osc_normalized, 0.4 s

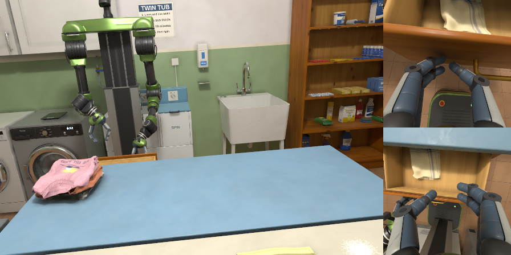R 476 -48 951, 30 11 -95, 19 -98 -5, 39, tips 0 -29 145, 12 27 146, -12 27 146. L 388 140 762, 66 1 -75, 1 -100 0, 6, tips 0 12 146, 12 -11 146, -12 -11 147. Base. Camera 1958 383 1458, -95 5 -31, 8 100 -6

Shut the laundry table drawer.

[0.000, 0.000, 0.000, 0.000, 0.000, 0.000, 0.39, 0.000, 0.000, 0.000, 0.000, 0.000, 0.000, 0.000, 0.000, 0.000, 0.170, 0.006, -0.010, -0.001, -0.119, 0.000, 0.89, 0.000, 0.000, 0.000, 0.000, 0.000, 0.000, 0.000, 0.000, 0.000, 0.000, 0.000, 0.000]
